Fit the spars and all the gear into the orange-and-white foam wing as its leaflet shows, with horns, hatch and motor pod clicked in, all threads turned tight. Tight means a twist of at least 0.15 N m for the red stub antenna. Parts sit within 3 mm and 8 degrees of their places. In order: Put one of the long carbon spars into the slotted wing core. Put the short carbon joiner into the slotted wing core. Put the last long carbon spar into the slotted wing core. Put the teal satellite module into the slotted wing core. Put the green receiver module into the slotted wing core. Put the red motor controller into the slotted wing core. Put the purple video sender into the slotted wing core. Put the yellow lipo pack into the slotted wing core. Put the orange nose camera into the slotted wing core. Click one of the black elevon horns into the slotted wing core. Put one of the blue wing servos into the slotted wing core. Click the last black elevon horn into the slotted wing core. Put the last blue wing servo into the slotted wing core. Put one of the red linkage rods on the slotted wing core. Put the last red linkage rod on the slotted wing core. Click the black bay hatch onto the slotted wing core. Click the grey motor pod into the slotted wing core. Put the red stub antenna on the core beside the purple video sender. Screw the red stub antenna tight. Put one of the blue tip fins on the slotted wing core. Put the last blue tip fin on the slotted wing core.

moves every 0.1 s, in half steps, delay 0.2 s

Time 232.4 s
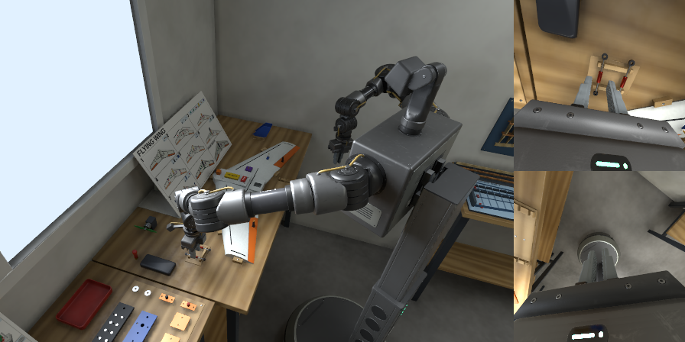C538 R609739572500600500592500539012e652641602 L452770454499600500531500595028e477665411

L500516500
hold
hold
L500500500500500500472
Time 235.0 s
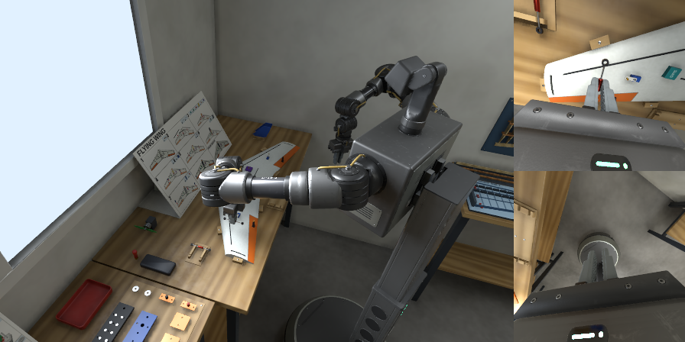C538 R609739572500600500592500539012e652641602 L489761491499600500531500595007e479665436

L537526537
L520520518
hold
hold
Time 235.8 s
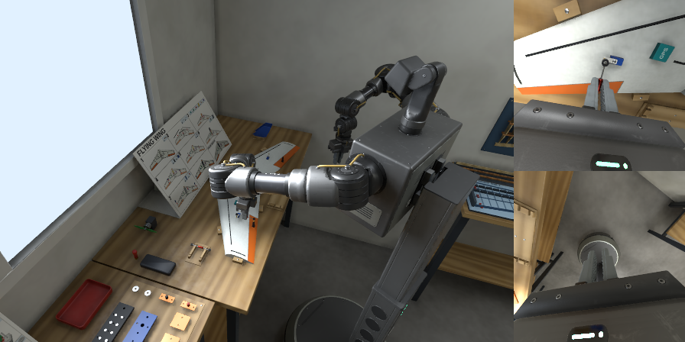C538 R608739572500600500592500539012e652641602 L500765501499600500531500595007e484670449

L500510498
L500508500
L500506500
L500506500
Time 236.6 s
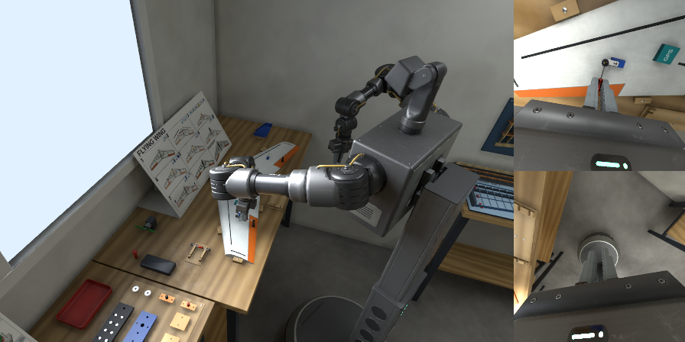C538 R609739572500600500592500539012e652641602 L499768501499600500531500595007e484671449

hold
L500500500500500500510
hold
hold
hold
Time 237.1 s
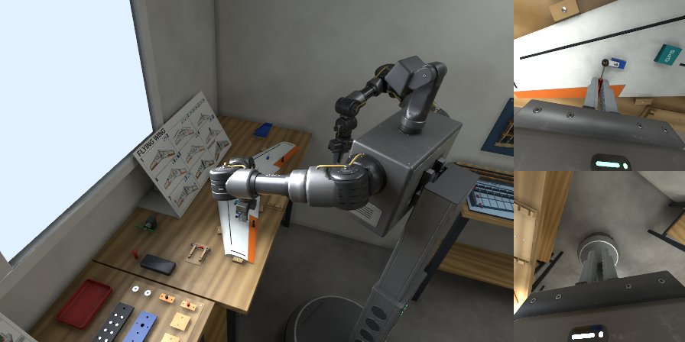C538 R609739572500600500592500539012e652641602 L499769501499600500531500595008e485672449

hold
hold
L500470492500498500500
L502442482
L503434454502494500500
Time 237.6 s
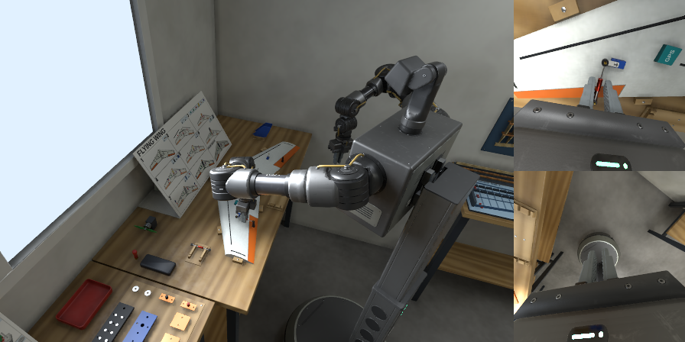C538 R609739572500600500592500539012e652641602 L499769501499600500531500595017e485672449

L506448424500494500500e469450435
L506466400500492500500e472458421
L506478392500492498500e478468413
L508490390498492498500
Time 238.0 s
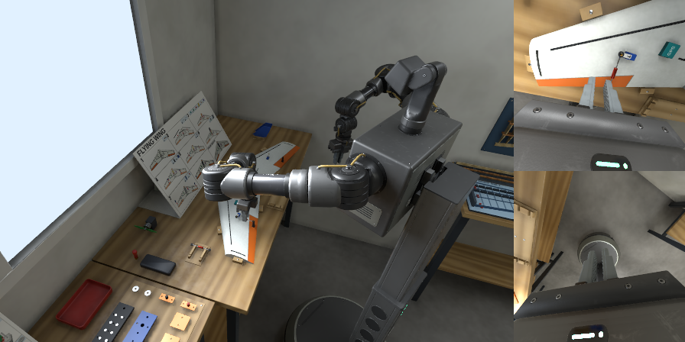C538 R609739572500600500592500539012e652641602 L500757490499600501528500596017e480665441

L508494390498492498500
L508498390500492500500
L508500390500492500500
L509500388500492500500
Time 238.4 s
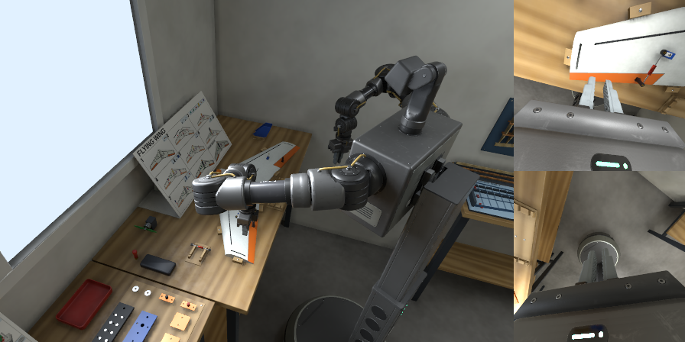C538 R608739572500600500592500539012e652641602 L501755468500600500522500598017e476660422

L509502388498492498500
L508504390498492498500
L508506392500492500500
L506510398500494500500
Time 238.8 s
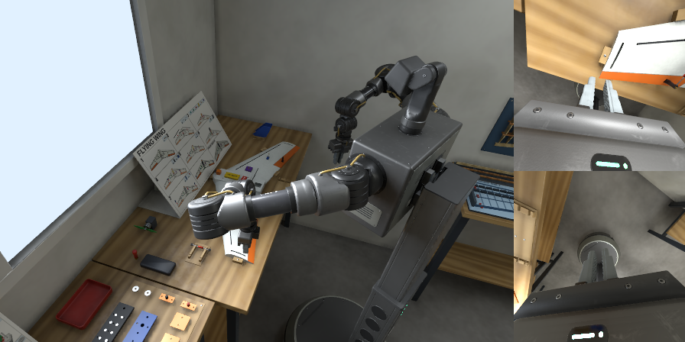C538 R609739572500600500592500539012e652641602 L502755446500600500516500599017e477660400

L508514406500494500500
L506522428500494500500
L503526450
L501518474
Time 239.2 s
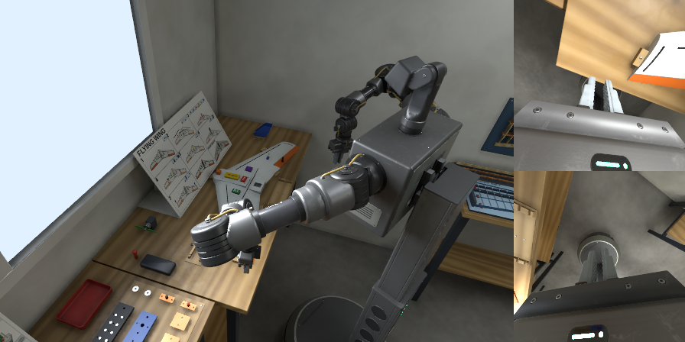C538 R609739572500600500592500539012e652641602 L503757429500600500513500599017e483658379

L500508490
L500500500500498500500
hold
hold
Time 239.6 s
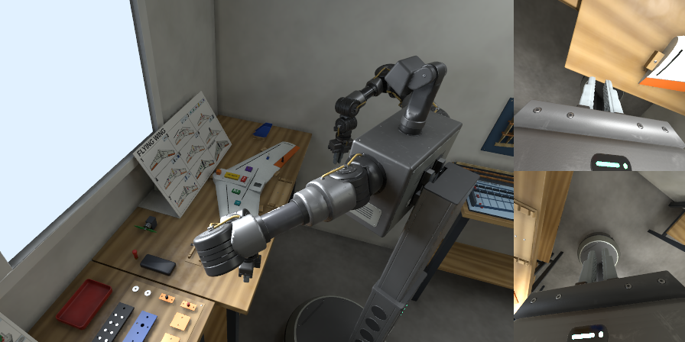C538 R608739572500600500592500539012e652641602 L504761422500600500511500599017e486658373

hold
B500500495
B500500484
B500500472
B500500470
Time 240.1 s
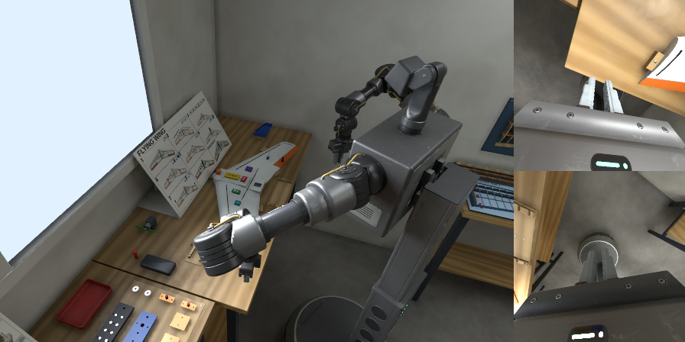C538 R609739572500600500592500539012e653641602 L504760422500600500510500599017e486658373

B500500482
B505500492
B516500490
B530500481
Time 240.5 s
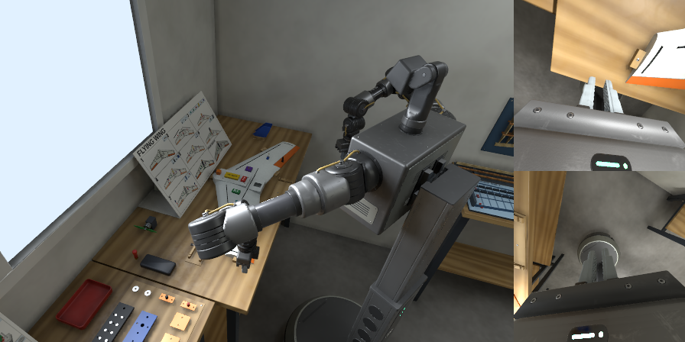C538 R618739573500600500595500532012e664641600 L502760432500600500517500598017e481658384

L494504508 B542499473
B552498466
R500506512 B558498462
B562498461
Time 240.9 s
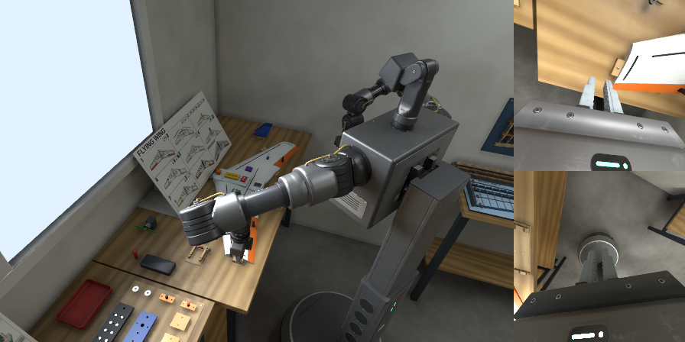C538 R617738581500600501596500527012e664641607 L494760445500600501522499597017e471658400

R504498496 B564498459
L500500498 B561498461
B554498465
B547498470
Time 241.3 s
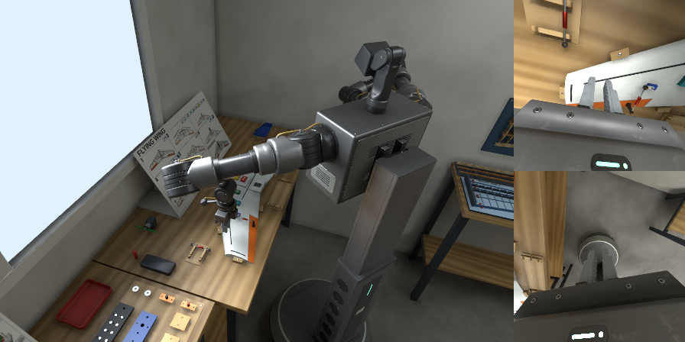C538 R617739601500600500599500517012e667641623 L481760479500600500532500595017e450658440

B536499477
B523499487
R500496492 L502498490 B510500494
hold
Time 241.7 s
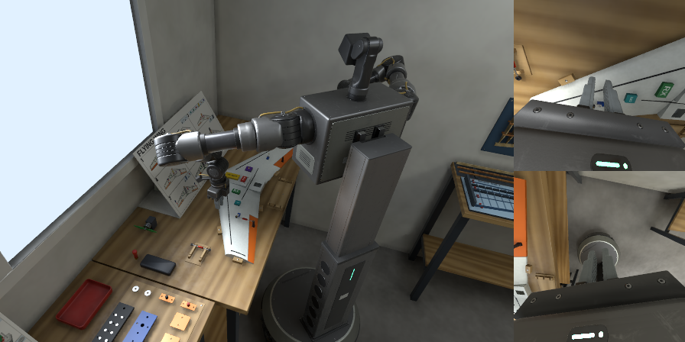C538 R618739621500600500600500506012e670641634 L470761514500600500542500591017e438658472

hold
hold
hold
hold
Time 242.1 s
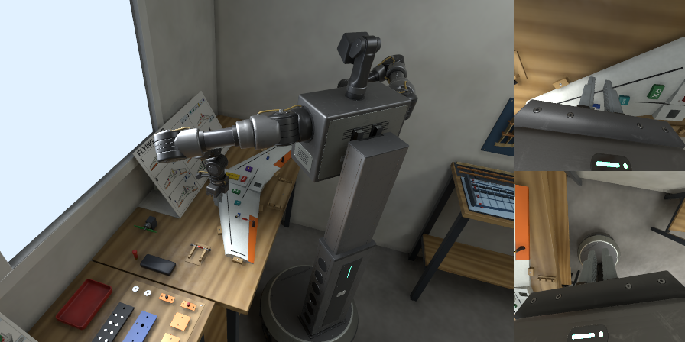C538 R618739621500600500600500505012e670641636 L469761516500600500543500590017e436658476

L493484474500498500511
L485470440500496500500
L476470407500494500500
L472482393500492500500
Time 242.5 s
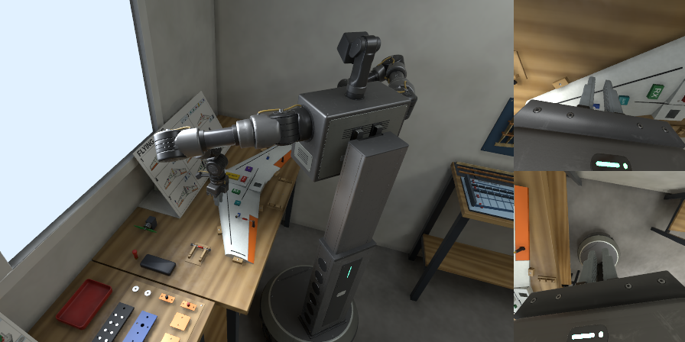C538 R619739622500600500600500505012e670642636 L469761517500600500543500590017e436657474

L471492385500492500500
L469498385500492500500
L469506385500492500500
L471516389500494500500e548462421
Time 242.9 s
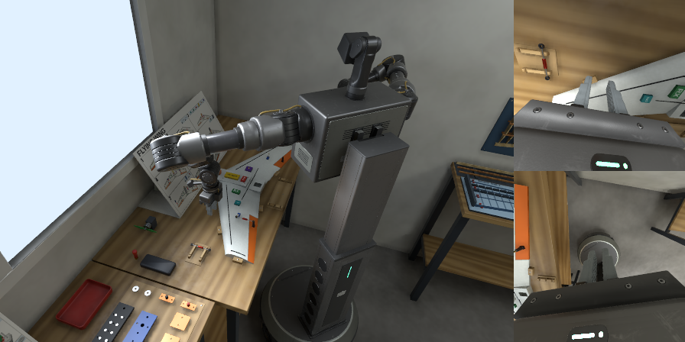C538 R619739622500600500600500505012e670641636 L463756496500600500538500592028e442648452

L474534397500494500500
L478552415500494500500
L483558444500494500500
L489554472e477518535
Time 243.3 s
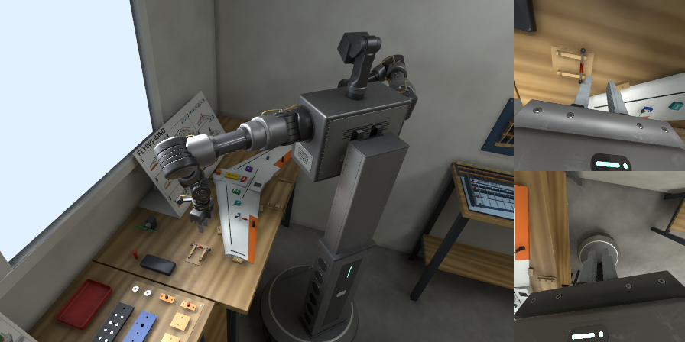C538 R619739622500600500600500505012e670641636 L457759474500600500534500594028e451640436

L496534490500498500500
hold
L502500500500498502500
hold
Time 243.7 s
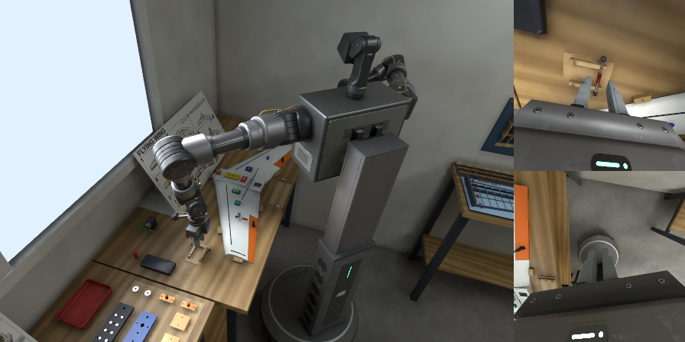C538 R618739622500600500600500505012e670641636 L455769466501600500531500595028e448642440

hold
hold
L500516502
L502532502
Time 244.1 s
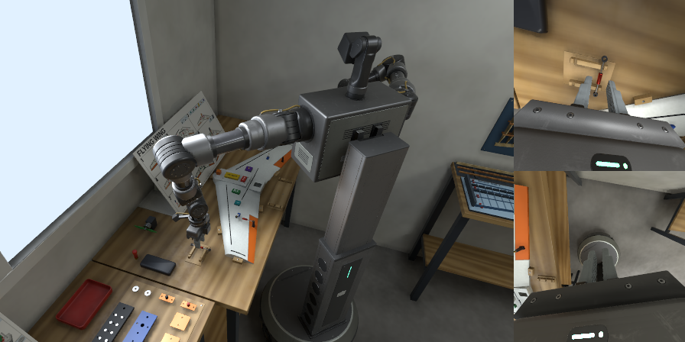C538 R619739622500600500600500505012e670641636 L455769466500600500531500595028e448642441

L504536502
L502528500
L500516500
hold
